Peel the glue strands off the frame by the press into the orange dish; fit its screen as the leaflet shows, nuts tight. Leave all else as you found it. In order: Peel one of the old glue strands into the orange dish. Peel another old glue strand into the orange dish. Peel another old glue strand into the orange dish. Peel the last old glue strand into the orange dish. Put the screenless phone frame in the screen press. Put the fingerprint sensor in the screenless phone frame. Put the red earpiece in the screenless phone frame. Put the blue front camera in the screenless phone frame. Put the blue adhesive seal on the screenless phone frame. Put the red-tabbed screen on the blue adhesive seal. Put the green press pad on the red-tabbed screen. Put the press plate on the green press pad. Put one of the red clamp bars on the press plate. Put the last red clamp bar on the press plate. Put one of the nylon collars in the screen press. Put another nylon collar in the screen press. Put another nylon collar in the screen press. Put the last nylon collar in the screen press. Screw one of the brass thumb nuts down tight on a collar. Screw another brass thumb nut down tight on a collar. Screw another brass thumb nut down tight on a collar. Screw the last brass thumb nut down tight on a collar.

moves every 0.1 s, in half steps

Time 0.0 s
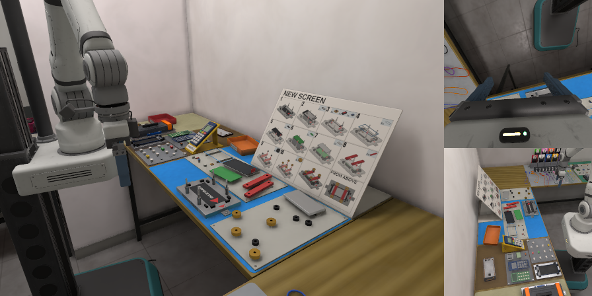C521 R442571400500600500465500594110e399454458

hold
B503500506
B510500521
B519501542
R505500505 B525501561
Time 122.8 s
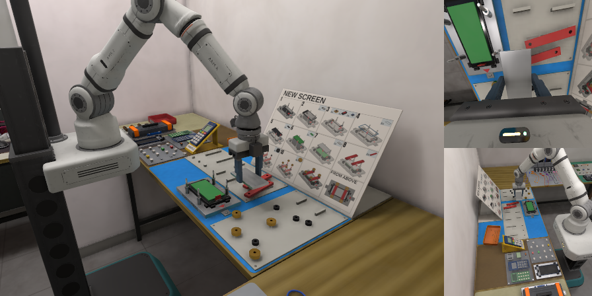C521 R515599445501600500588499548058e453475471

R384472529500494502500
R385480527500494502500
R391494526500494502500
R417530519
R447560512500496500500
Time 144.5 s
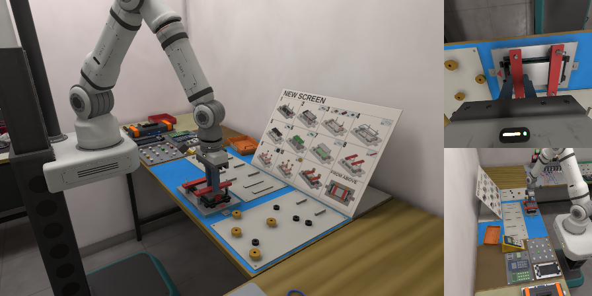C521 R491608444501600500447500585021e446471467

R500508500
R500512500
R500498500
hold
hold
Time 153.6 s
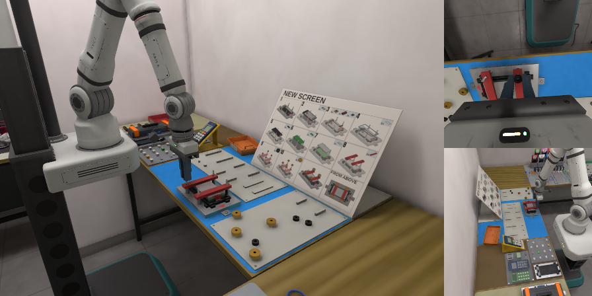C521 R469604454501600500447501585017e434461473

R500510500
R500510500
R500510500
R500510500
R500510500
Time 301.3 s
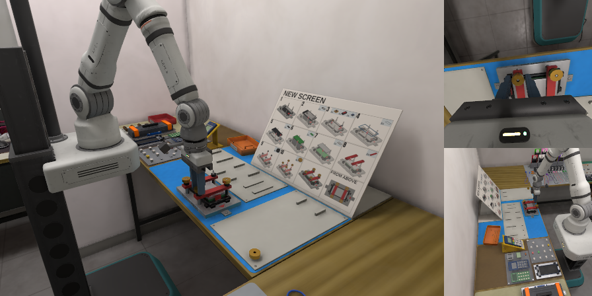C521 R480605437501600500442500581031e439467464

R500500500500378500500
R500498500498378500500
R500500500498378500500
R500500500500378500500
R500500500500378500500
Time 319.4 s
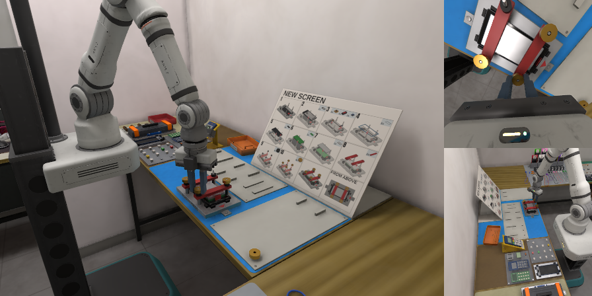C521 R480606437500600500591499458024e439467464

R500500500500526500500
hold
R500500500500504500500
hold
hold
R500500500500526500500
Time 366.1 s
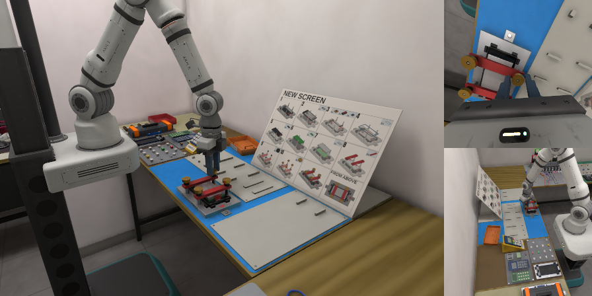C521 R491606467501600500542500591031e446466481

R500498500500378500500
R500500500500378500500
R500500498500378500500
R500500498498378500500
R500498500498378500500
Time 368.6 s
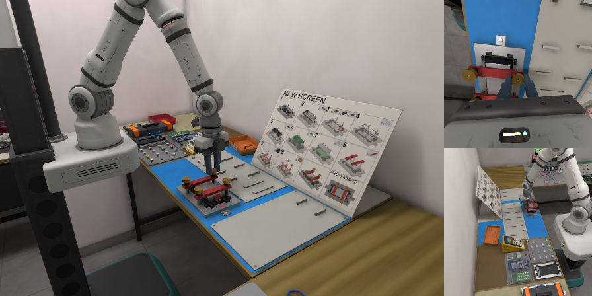C521 R491605467501600500579500561026e445466481

R500500498500622500500
R500500498500622500500
R500500498500622500500
R500500498500624500500
R500500500500482500500
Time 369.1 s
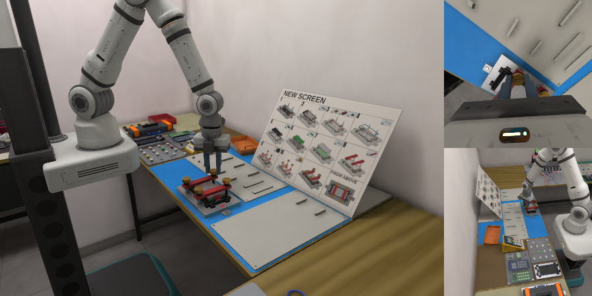C521 R491605467500600500594500465026e446466481

hold
hold
hold
hold
R500500502500512500490
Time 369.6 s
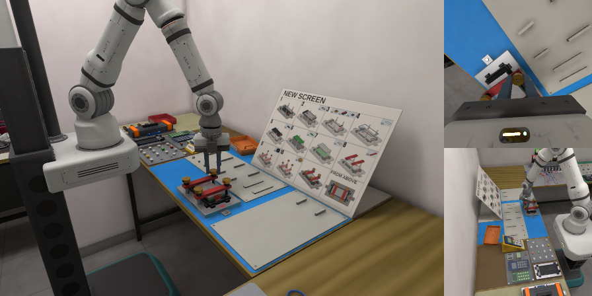C521 R491605467500600500600500501025e446466481

R500500502500524500500
R500500500500532500500
R500500500500530500500
R500500500500520500500
R500500500500510500500
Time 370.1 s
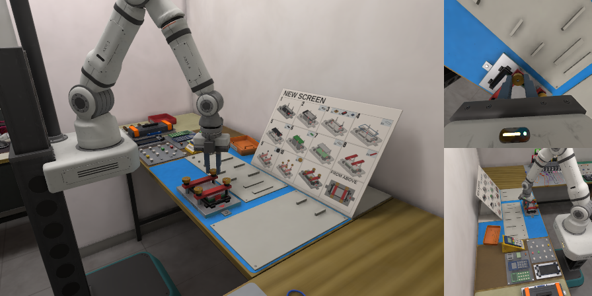C521 R491605467500600499598500480024e446466481

hold
hold
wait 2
R500500500500516500500
R500500500500530500500
R500500500500540500500
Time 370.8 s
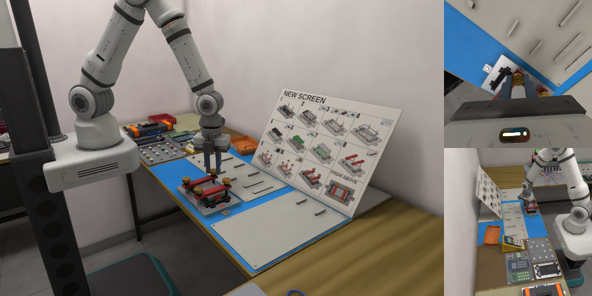C521 R491605467500600499595500470024e446466481

R500500500500540500500
R500500500500528500500
hold
hold
hold
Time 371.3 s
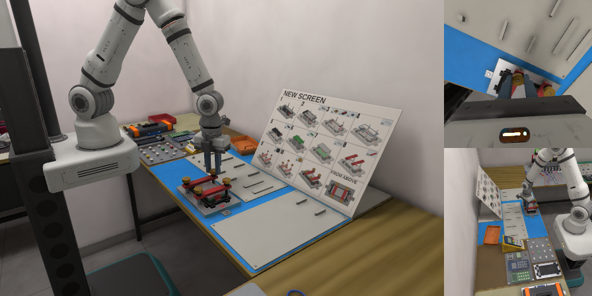C521 R491605467500600499589500453024e446466481

R500500500500516498500
R500500500500532498500
R500500500500540500500
R500500500500538500500
R500500500500526500500
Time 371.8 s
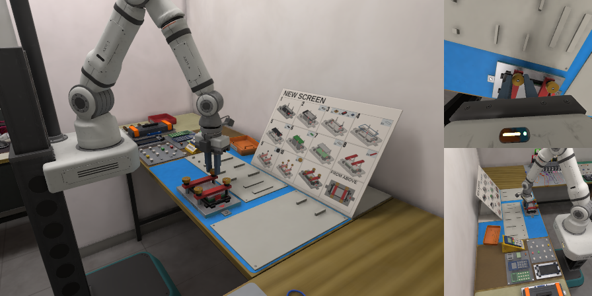C521 R491605467500600500577499436024e446466481

hold
hold
R500500500500506500500
hold
hold
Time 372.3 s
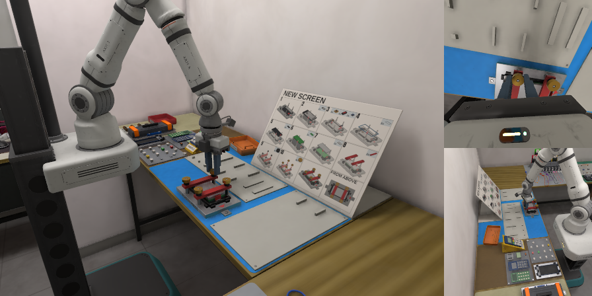C521 R491605467501600500574499432024e446466481

hold
R500500500500504500512
hold
hold
hold
hold
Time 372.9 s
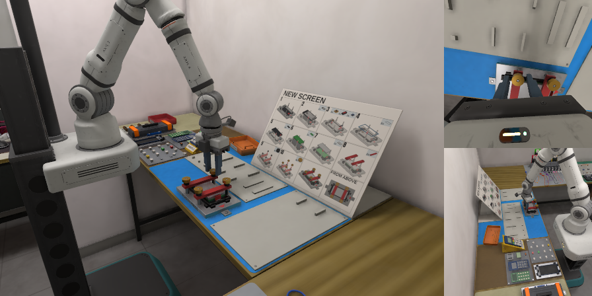C521 R491606467500600500572499431036e446466481

hold
R500484500
R500464500
R500440500
R498424500
R500418500
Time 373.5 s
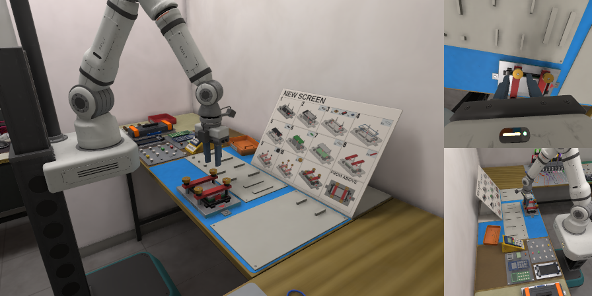C521 R491595467501600500572499431036e438461483

R500422500
R500440500
R500458500
R500478500
hold
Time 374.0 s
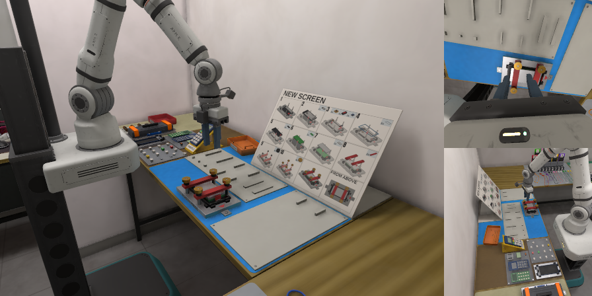C521 R491582467501600500572499431036e428456486

hold
hold
hold
hold
hold
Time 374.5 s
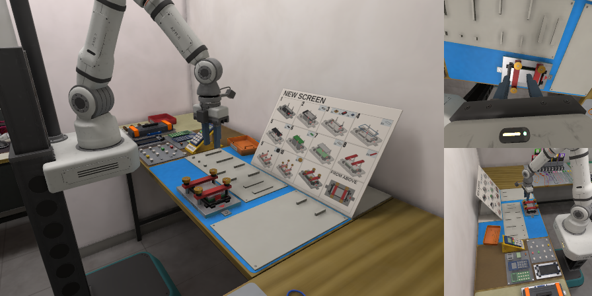C521 R491582467501600500572499431036e428456486

hold
hold
hold
hold
hold
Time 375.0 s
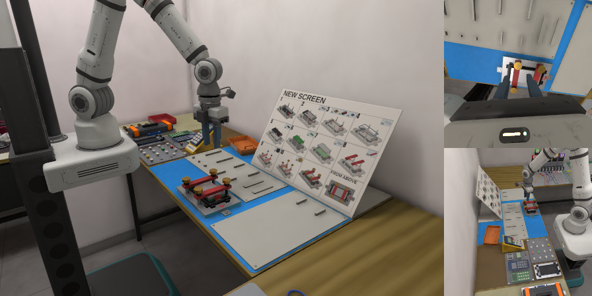C521 R491582467500600500572499431036e428456486

done
